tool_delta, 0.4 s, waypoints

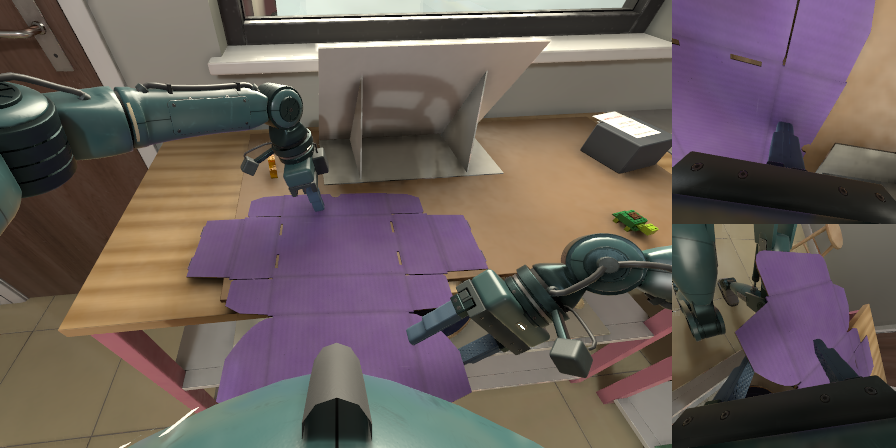R 136 404 162, -70 70 -15, -71 -69 11, 80. L -36 405 451, 26 97 0, -4 1 100, 0. Base. Head 0 46. Camera 431, 0 72 70, 100 0 0

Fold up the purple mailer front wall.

R503558454500512512499 L502500509500500500501 B500500500 E501499
